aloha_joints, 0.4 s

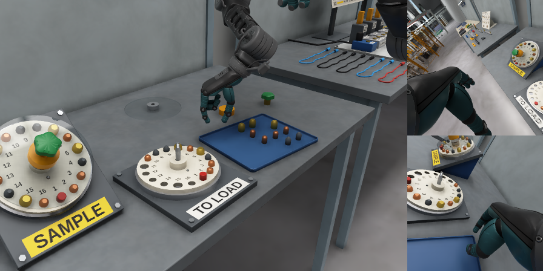R joints -6 36 -46 116 -18 -88 96, 342 -212 80, 1 0 -100, 74 -67 0, 18, tips 15 24 124, 15 69 126, 6 44 74, -10 41 66. L joints 27 -7 -20 122 -11 -115 15, 499 94 436, 0 0 -100, -100 0 0, 96, tips 15 12 123, 21 -106 124, 4 -106 125, -13 -107 122. Torso joints 562. Base. Camera 1038 378 507, -65 -60 -47, -68 73 1
[0.472, -0.122, -0.356, 2.133, -0.190, -2.004, 0.255, 1.00, 0.015, 0.012, 0.123, 0.021, -0.106, 0.124, 0.004, -0.106, 0.125, -0.013, -0.107, 0.122, -0.111, 0.622, -0.806, 2.016, -0.322, -1.527, 1.681, 0.18, 0.015, 0.024, 0.124, 0.015, 0.069, 0.126, 0.006, 0.044, 0.074, -0.010, 0.041, 0.066, 0.562, 0.000, 0.000, 0.000]

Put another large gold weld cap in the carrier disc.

[0.471, -0.121, -0.357, 2.133, -0.191, -2.003, 0.255, 1.00, 0.015, 0.012, 0.123, 0.021, -0.106, 0.124, 0.004, -0.106, 0.125, -0.013, -0.107, 0.122, -0.295, 0.662, -0.880, 2.119, -0.478, -1.586, 1.845, 0.18, 0.015, 0.024, 0.124, 0.015, 0.069, 0.126, 0.006, 0.044, 0.074, -0.010, 0.041, 0.065, 0.562, 0.000, 0.000, 0.000]
